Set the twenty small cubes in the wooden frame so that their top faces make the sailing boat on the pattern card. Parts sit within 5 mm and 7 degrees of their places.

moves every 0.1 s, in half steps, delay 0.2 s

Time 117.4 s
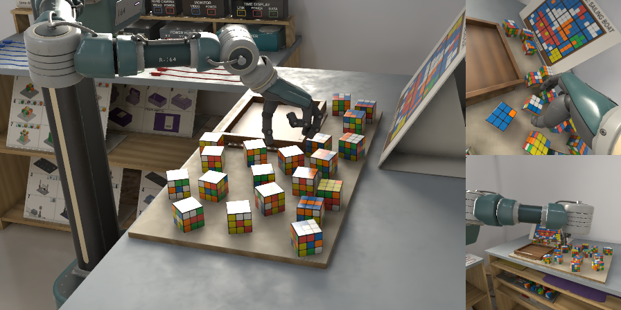C527 R518640544500600500595500530063t515507624i524583626m506587625r490540566l479539560e415586526

Rt501517498i499491499m500494498r500500498l500500498
Rt500501500i500499500m500499500r500500499l500500499
R501506502t500498500l500500501
R501520502t499493501i501504500r500500501l500500501
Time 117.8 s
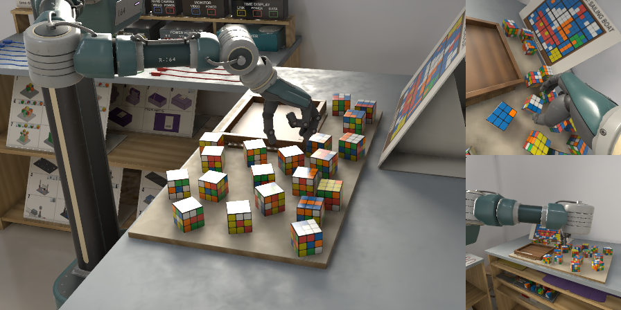C527 R518640544500600500596500530043t516519624i523576625m506578624r490540565l479539559e415586526

R500532500
R498534501i500501500
R499530503
R500520504
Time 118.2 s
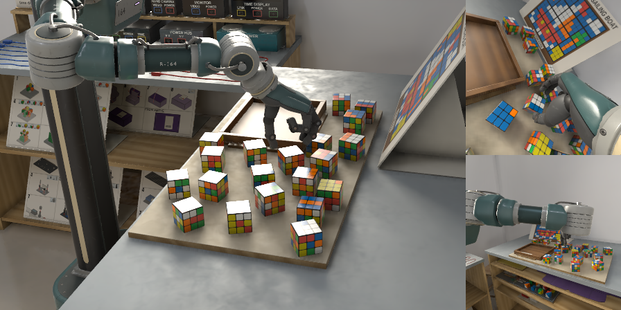C527 R518644543500600500596500530051t515514625i524579625m506580625r490540566l478539560e415588526

R500510504t500506500i500495500m500495500
R499504503
Ri500495500m500495500
R498500501t500504500i500495500m500495500
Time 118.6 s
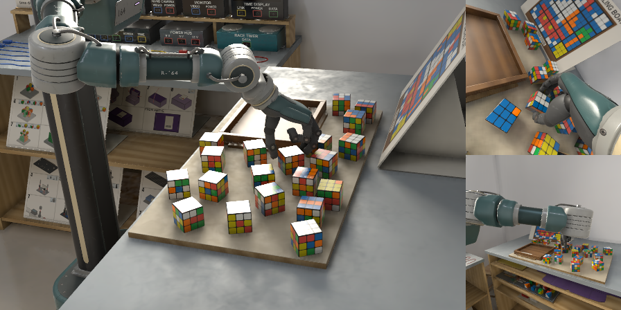C527 R518648544500600500595500530050t515514625i524579625m506579625r490540566l478539560e416589526

Rt500501500i500499500m500499500
Rt500505499i500498499m500498499r500500499l501500499
Rt501510498i499496499m500497499r500500497l501500497
R499496503t501511498i499495499m500495499
R499482503t501511498i499494499m500494499r500500497l501500497e499490498
R499462503i500493499r500500497l501500497e499480496
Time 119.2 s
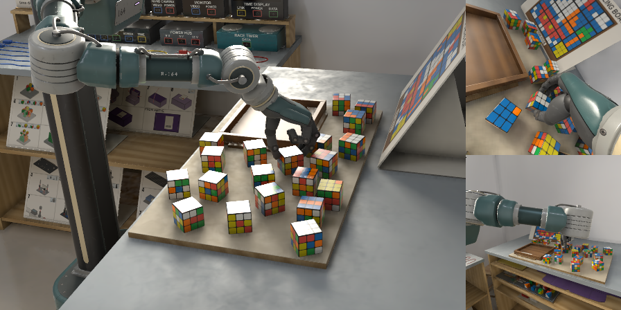C527 R518648544500600500596500530039t515520624i524574625m506574625r490540565l479539559e415589526

R499440503
R500428506500502500500t500511498r500500497l500500498
R502432516500508500500r500501497l500500498
R501450532500518500500
